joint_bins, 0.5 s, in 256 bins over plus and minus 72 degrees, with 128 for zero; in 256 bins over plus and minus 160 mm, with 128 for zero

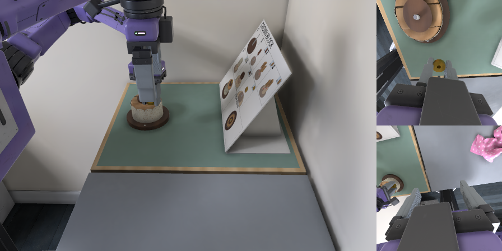R joints 140 1 62 61 104 120 -170, 489 17 343, 0 0 -100, 0 -100 0, 94. L joints 137 69 50 119 -42 -103 151, 432 293 131, 1 -1 -100, 96 -26 1, 29. Torso joints 658. Base. Camera 582 -494 614, -4 80 -59, 100 3 -3

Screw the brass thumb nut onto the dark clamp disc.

128 128 128 128 128 128 128 255 137 156 124 130 127 103 127 43 128 128 128 128
